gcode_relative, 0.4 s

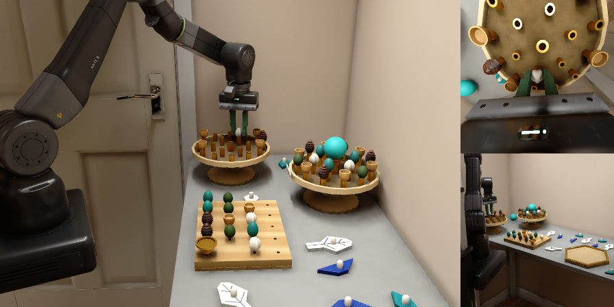R 639 192 127, 0 0 -100, -81 59 0, 23. Base. Camera 149 -915 559, 35 85 -39, 92 -39 -1

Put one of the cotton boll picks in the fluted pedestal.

G91 G1 X0.0 Y-0.2 Z0.4 A0.0 B0.0 C0.0 S33.6
